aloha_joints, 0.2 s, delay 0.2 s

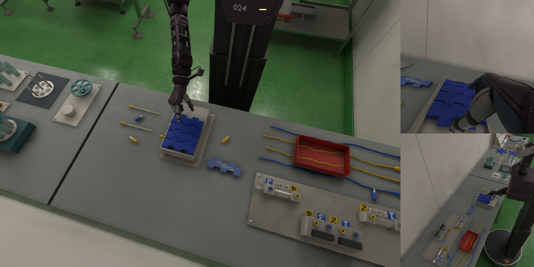R joints -45 20 -4 121 -23 -18 75, 283 -182 85, 42 37 -83, 87 -43 25, 49, tips 13 -2 105, 12 83 106, 5 37 62, -8 34 56, -18 33 50. Torso joints 866. Base. Camera 706 -48 808, -43 -8 -90, -15 99 -2
[-0.785, 0.353, -0.067, 2.108, -0.398, -0.313, 1.305, 0.61, 0.013, -0.002, 0.105, 0.012, 0.083, 0.106, 0.005, 0.037, 0.062, -0.008, 0.034, 0.056, -0.018, 0.033, 0.050, 0.866, 0.000, 0.000, 0.000]

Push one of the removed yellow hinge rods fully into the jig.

[-0.785, 0.353, -0.067, 2.109, -0.398, -0.313, 1.305, 0.74, 0.013, -0.011, 0.103, 0.012, 0.090, 0.104, 0.005, 0.037, 0.062, -0.008, 0.034, 0.055, -0.017, 0.033, 0.050, 0.866, 0.000, 0.000, 0.000]
